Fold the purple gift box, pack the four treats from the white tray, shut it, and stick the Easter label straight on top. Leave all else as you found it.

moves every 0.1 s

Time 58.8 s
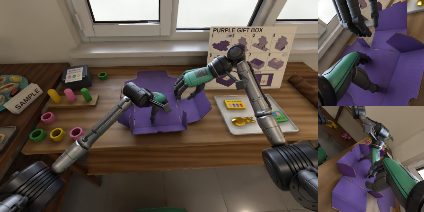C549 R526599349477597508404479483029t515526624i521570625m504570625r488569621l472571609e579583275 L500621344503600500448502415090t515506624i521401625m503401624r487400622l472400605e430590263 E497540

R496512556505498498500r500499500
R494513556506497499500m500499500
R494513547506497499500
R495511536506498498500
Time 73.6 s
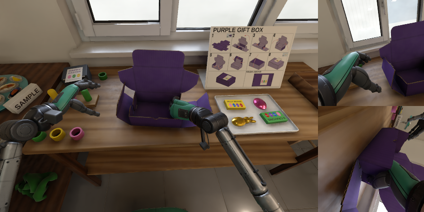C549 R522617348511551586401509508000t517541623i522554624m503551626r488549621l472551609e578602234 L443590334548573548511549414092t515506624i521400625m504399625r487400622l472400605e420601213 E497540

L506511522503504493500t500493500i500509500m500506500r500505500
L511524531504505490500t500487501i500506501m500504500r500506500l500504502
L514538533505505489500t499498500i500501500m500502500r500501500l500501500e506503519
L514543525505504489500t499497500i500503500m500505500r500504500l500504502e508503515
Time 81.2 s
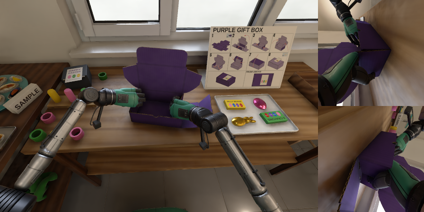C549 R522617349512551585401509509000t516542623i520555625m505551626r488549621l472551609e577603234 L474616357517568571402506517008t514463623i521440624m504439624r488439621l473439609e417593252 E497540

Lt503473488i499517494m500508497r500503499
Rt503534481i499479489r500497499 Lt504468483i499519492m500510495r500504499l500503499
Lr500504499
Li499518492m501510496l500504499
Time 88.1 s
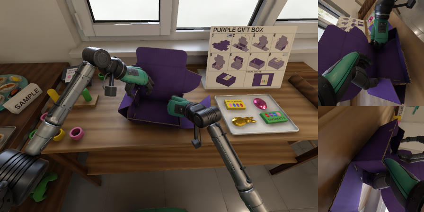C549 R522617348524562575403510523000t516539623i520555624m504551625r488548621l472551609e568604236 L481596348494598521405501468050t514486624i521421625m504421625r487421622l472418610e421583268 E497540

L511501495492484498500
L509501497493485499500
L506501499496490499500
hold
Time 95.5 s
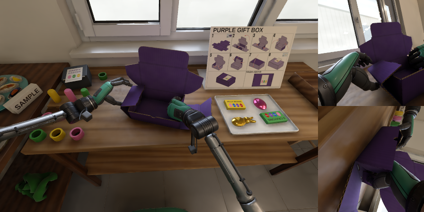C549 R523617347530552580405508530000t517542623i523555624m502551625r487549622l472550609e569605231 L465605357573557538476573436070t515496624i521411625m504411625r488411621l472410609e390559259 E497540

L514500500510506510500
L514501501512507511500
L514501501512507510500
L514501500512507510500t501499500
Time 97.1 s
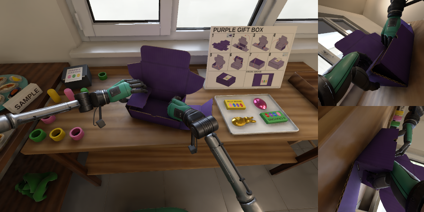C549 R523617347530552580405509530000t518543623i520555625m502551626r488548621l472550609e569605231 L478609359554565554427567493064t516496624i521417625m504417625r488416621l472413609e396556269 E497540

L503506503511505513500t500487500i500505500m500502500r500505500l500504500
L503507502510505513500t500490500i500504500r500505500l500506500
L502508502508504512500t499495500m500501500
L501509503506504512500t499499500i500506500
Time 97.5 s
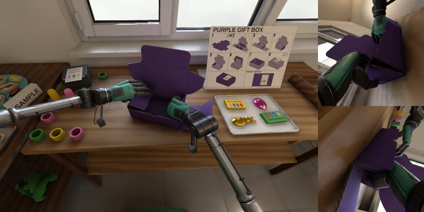C549 R523617348530552580405509530000t518543623i520556625m502551626r488548621l472550609e569605231 L479610360547565559416554507056t516487624i521414625m504418625r488421621l472419609e398554272 E497540

L500510503506503512500i500508500
L498510503505503512500t500499500i501508500
L497511503504502512500
L496512503503502511500
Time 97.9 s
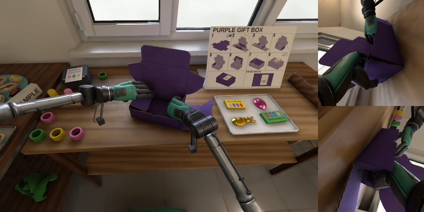C549 R523617348530552580405509530000t518543623i520556625m502551626r488548621l472550609e569605231 L479611360541566562410541516059t515487624i520409625m504416625r488421621l472420609e398551274 E497540

L496513503503502511500i501511501
Rt502533480i500480490m503488493 L496515503503502512500
L495516504503501512500
L495517504502501511500
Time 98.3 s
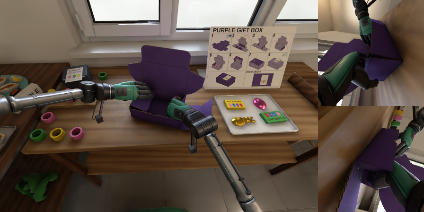C549 R523617348531551580405509531000t517543623i521555625m502551626r488548621l472550609e569605232 L479611361537567565407530522061t515486624i517407624m502414625r488421621l472420609e399547276 E497540

L494518504502501511500
L493518504502501511500
L492519504502501512500
L492520504502501512500
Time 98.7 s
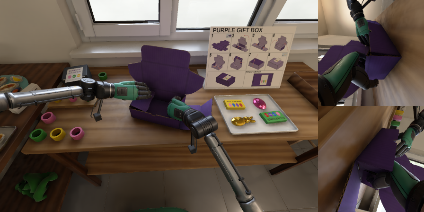C549 R523617348531551580405509531000t517543623i521555625m502551626r488548621l472550609e568605232 L478610362534566567406522526063t515486624i516404624m501412625r488421621l472420609e399545277 E497540

L492520504502501512500
L491521504502501512500
L491521504502501512500
L491522504501500511500
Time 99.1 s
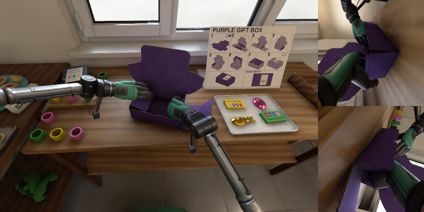C549 R523617348531551580405509531000t517543623i521555625m502551626r488549621l472550609e568605232 L477610362532565569406513531065t515486624i514401623m500411625r488421621l472420609e399542277 E497540

hold
Lt500499500i507520502m504508500r500501500
Lt500497500i507521502
Lt500496500m504509500
Lt500496500i507522502
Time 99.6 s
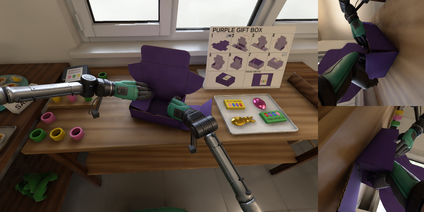C549 R523617348531551580405509531000t517543623i521555625m502551626r488549621l472550609e568605232 L477610362531565569406512531062t515483624i514401623m500411625r488422621l472420609e399542278 E497540

Lt500495500i507523502m504510500l500501500
Lt500495499i507524502m504511500r500501500
Lt500494499i507525502l500501500
Lt500494499i507526502m504512500r500502500l500501500
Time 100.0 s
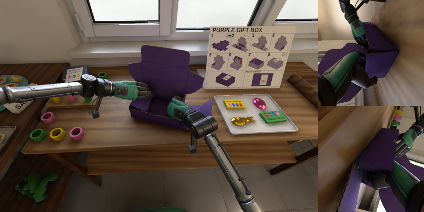C549 R523617348531551580405509531000t517543623i521555625m502551626r488549621l472550609e568605232 L477610362531565569406512531056t516477623i514402623m500411625r488423621l472421609e399542278 E497540

Rt501533481i499481491m503489493r500497499 Lt500495500i507527502m504512500l500502500
Lt500495499i507528501m504513499r500502500
Lt501495499i507528501m504514499l500502500
Ri501479489m502487492r500498499 Lt501494498i507529501m504514499r500502500l500502500
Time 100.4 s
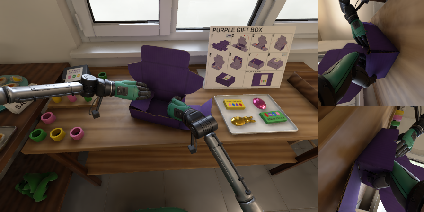C549 R523617348531552580405509531000t517543623i518555624m503551626r487549622l472550609e568605232 L478610362531565569406512532048t516471622i514403623m500413625r488425621l472423609e399542278 E497540

Lt501494499i507530501m504514499
Lt500495499i507531500m504515499r500502500l500502500
Ri499482491m498484490r501499500 Lt500494499
Ri498483492m497483489 Lt500493498i507532500m504515499
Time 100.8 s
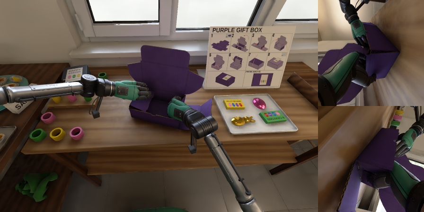C549 R523617348531551581405508531000t518542623i522555624m506551626r487549622l472550609e568605232 L478610362531565569406512532045t516469622i514404623m500414625r488427621l472425609e399542278 E497540

Lt501492497m504516498r500501500
Ri498484493m501487493r500498499 Lt501491497i507533499l500501500
Ri499482491m501488493r500497498 Lt501490497i506534499m504517498
Lt501489497
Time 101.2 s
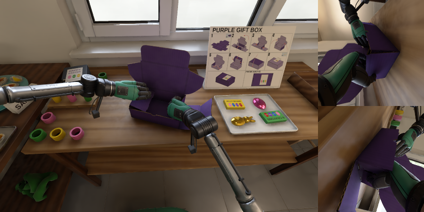C549 R523617348531551580405508531000t517543623i521555625m501551625r487549622l472550609e568605232 L478610362532565569406512532044t516469622i514405623m500414625r488427621l472426609e399542278 E497540

Ri497483493m503490495r500498499 Lt501488496i506535499
Ri499481491 Lt501486495i507536498m504518497r500501500
Ri500480490
Rt501532481i498482491m502488493r501498499 Lt501485494i507537498
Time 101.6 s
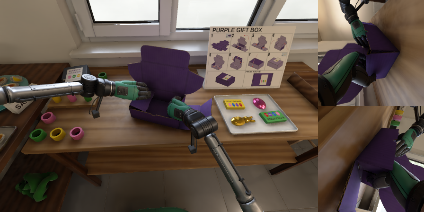C549 R523617348531551581405508531000t518542623i524555625m503551626r487549622l472550609e568605232 L478610362532565569406512532043t516468622i514405623m500414625r488428621l472426609e399542278 E497540

Ri495486494 Lt501484494m504519497
Ri497484493m503490494 Lt502483493i507538497
Lt502482493
R498508501503501498500i497482491r501497498 L492518503499497506500t502481493i507539497m504520497
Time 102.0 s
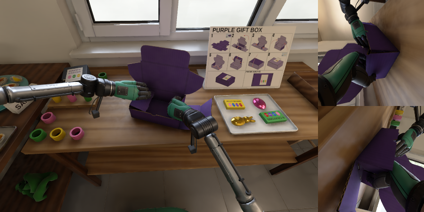C549 R523617348531551581405508531000t518543623i524556625m505552626r487549622l472550609e568605232 L478610362532565569406512532043t516468622i514405624m500414625r488428621l472426609e399542278 E497540

R499509500505504498500i496484492m501487492e492501488 L496510501499498503500t502480492i505537498m503520497
R499510500506507498500i498482491m500485491r501496498e489502485 L497505501500499502500t501486495i506529500m503516498r500498500l500499500
R500510499508508497500t503533480i502481491m500487492r501494497e487502484 L498502501500499502500t499499499i506525499m502511498r500496500l500496500
R500510499507506497500e487501485 L498500501498500500500t498516502i505512501m503500499r500489500l501491500
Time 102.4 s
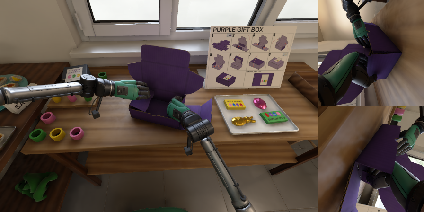C549 R524616347538547580408507540000t520542623i524555624m505552626r487550622l472550609e565605229 L479608361533564569406514532041t518473623i516411625m502423625r488426621l472423609e399542276 E497540

L498500502495503497500t497519502i504507501m501495500r500490500
L498501502494505495500t497518501i504506501m501492501l501494500
L499501502493505494500t499510500i504505500m501496500l500496500
L500500501493505493500t500502500i503506500m501499500
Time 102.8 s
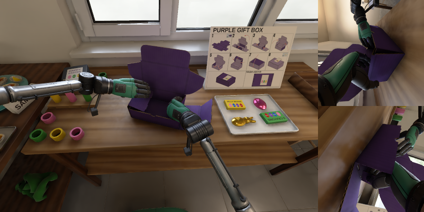C549 R524617347538548579408508539000t519543623i521555624m505553626r487550622l472550609e565605228 L479608361542566562410524536060t515491624i520416625m504416625r488417621l473415609e401543277 E497540

L501500501493506492500i503505500
L501499502493506492500
L502499502493506492500
L501499502495504495500i501500500
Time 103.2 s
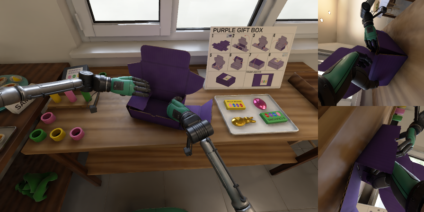C549 R524616347538547580408508539000t519543623i521555624m505552626r487550622l472550609e566605228 L480607361555566552417537541058t515491625i522420625m504416625r488417621l473414609e405546280 E497540

Li499498500
L500501501499500499500i499497500
Lt500498500
hold
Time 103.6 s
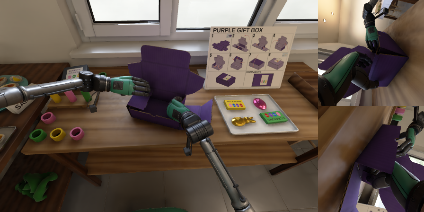C549 R524616347538547579408508539000t519543623i521555624m505552626r487550622l472550609e565605228 L480607361556566550417539541059t515491625i522417625m504416625r488417621l473414609e406547280 E497540

hold
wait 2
L501502501t500498499
hold
hold
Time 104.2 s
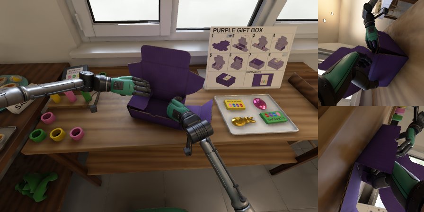C549 R524617347538547579408508539000t519543623i521555624m505552626r487550622l472550609e565605228 L480607361556566550417539541058t514490624i522417625m504416625r488417621l473414609e406547281 E497540

Lt501498500
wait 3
Le499508498
Lt501498501e497516494
Le497521493
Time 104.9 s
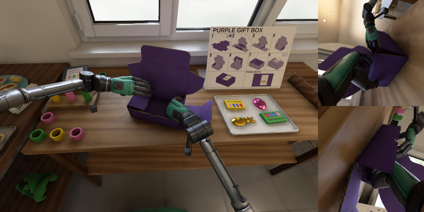C549 R524617347538547579408508539000t519543623i521555624m505552626r487550622l472550609e565605228 L480607361556566550417539541058t515490624i522417625m504416625r488417621l473414609e406550279 E497540

Lt502498501e499522492
Le500522492
Le502522493
L501502501e504523493
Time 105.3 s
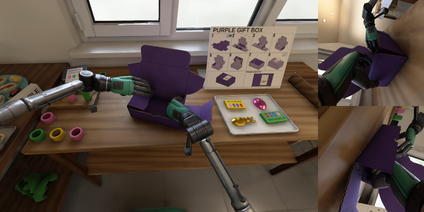C549 R524616347538547579408508539000t519543623i521555624m505552626r487550622l472550609e565605228 L480607361555566550417538541058t515489625i521416625m504416625r488417621l473414609e406559276 E497540

Li499500500e506522493
Le508522493
Lt500499499e510522493
Le511523493
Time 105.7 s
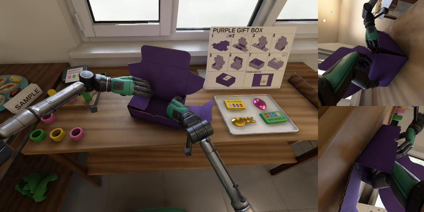C549 R524617347538547579408508539000t519543623i521555624m505552626r487550622l472550609e565605228 L480607361556566550417539541058t516489625i521416625m504416625r488417621l473414609e408568273 E497540

Le513522494
Le514521495
Le517520495
L501500501e520520495
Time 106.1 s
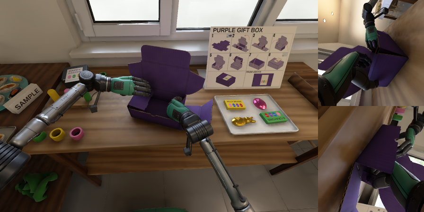C549 R524616347538547579408508540000t519543623i521555624m505552626r487550622l472550609e565605228 L480607361556566550417539541058t515489624i520416625m504416625r488417621l473414609e414576270 E497540

Le522519496
Lt500499500e523517497
Le518512498
L500501501
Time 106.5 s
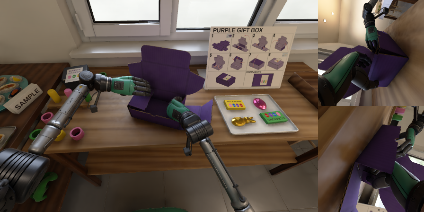C549 R524617347538547579408508540000t519543623i521555624m505552626r487550622l472550609e565605228 L480607361556566550417539540058t515490624i520416625m504416625r488417621l473414609e423583269 E497540

Lt500499501
hold
Li501501500
hold
L500502502500500501500t500501500r500503500l500504500
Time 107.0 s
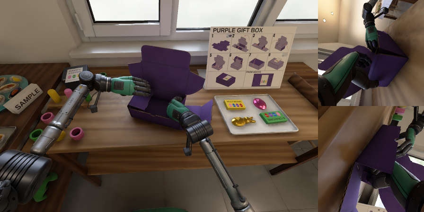C549 R524617347538548579409508540000t519543623i521555624m505552626r487550622l472550609e565605228 L480607361555566551417539540058t515490625i521416625m504416625r488417621l473414609e423583268 E497540

L501505502501499501500t501485498i500508499m500504499r500505500l500506500
L502507502502498501500t502469494i499516499m500509499
L502508502503498501500t503458488i499522497m500512498
L502507502503498502500t504469490m500508498
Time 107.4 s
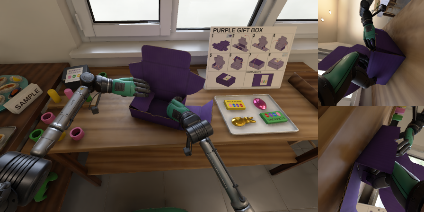C549 R524617347538547579409508540000t519543623i521555624m505552626r487549622l472550609e565605228 L480609362553566554415536539033t513475623i520429625m504424624r488421621l473420609e423584268 E497540

L504507500503498504500t506473491i500514496m500511498r500504500l500504500
L506507498503498505500t506484496i500506499m500507500r500510500l500509500
L507507498502498505500t506493499i500500501m500503501r500511500l500510500
L507507498501499504500t507498501i500495502m500498502
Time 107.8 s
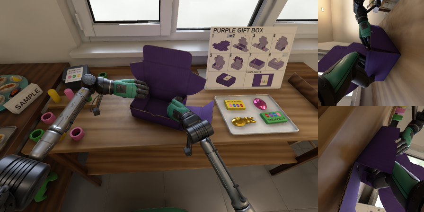C549 R524617347538548579409508540000t519543623i521555624m505552626r487549621l472550609e566605228 L480611363547566559412529537019t511470622i520438623m504434623r488430622l473428610e422585266 E497540

Lt507500501i500494501m500497501
L504506498500500500500t507501501m500497501
Lt506501500i500497500
Lt504501500m500498500
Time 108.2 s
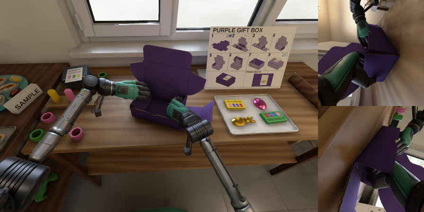C549 R524617347538548579409508540000t519543622i521555624m505552626r487549621l472550609e565605228 L480612363545566560411527537030t514476624i520431624m504430625r488433621l473431610e422586265 E497540

L501502501t503498500
L500503502500501503500t503488498i500504500m500502500
L500505504501501506500t504476494i500511498m500506499
L500506505501501508500t505466487i500517495m500509497
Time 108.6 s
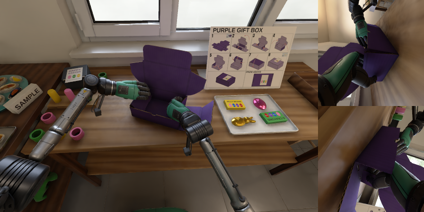C549 R524617347539548579409508540000t519543622i521555624m505552626r487549621l472550609e565605228 L480613363543568560410523538026t515473623i521433625m504431624r488433621l473431610e422585266 E497540

L501506505501501508500t505468487i500516495
L502505503501501507500t506472487
L504504501501500505500t506472487i499512496m500507499r500502500l500502500
L503505501501500504500i499512496r500506500l500506500
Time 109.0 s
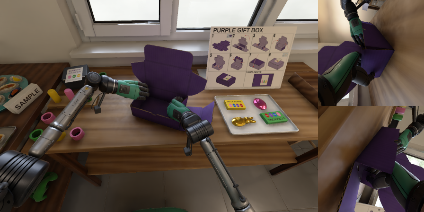C549 R524617347539548579409508540000t519543622i521555625m505552625r487548621l472550609e565605228 L479615365536570561409513538005t514461620i521442622m504439622r488433621l473431610e421583267 E497540

L503506502501500504500t506474488i499514495m500507499r500507500l500507500
L502507503501500505500i500514495m500506499r500506500l500507500
L502507503500500505500t506478491i500514496r500504500
L501508503t506481493i501512497r500504498
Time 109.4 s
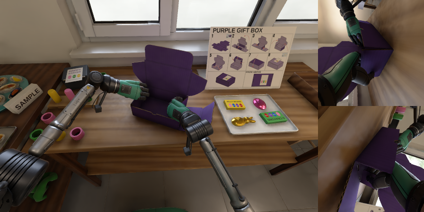C549 R524617348539548578409508540000t519543622i521556625m505552625r487548621l472550609e565605229 L479615366532571563408508538003t514460621i520442623m504441623r488440622l472439610e421583269 E497540

Lt506485495i500508498m501504499
Lt505491497i500505498m501502499r500503499
Lt504496499i500502499m500501500r500501500
Lt504500501i501500500m499500500r500499500
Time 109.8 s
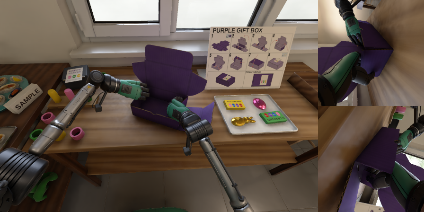C549 R524617347539548578409508541000t519543622i521556625m505552625r487548621l472550609e564605229 L479615366531571563408507539005t515462622i521442624m504441623r488440621l472439610e421582269 E497540

L500506502499501501500t503503501i500499500r500501500
L499499500498503501500t502500500i500502500m500501500r500499500l500502499
L498495499t500499500i500502500r500501500
L499496501499502500500t499499500i500502500l500501500
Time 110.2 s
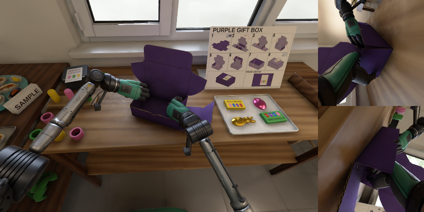C549 R524617347539548579409508540000t519543622i521556625m505552625r487548621l472550609e565605228 L479615365532573560409506541009t517464623i521441624m504441624r488440621l472441609e421582269 E497540

Lt499498500
Lt498499500m500500501
L499501501t499492498i500505499m500502500r500501500l500501500
Lt500482493i499510497m500505498r500502499
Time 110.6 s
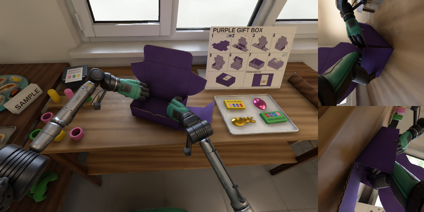C549 R524617347539547579409508540000t519543622i521556625m505552625r487548621l472550609e565605228 L479615365533573560409506542007t516463623i521441625m504441624r488441621l472441609e421581270 E497540

Lt501477490i499513495m501506497r500503499l500502499
hold
Lt502477490i500513495m501507498l501502499
Lt503474488i499515494m500508498r501503499
L501501501t503470485i499517493m500509497r501504499
L501504501t503468483i499518492m500509496
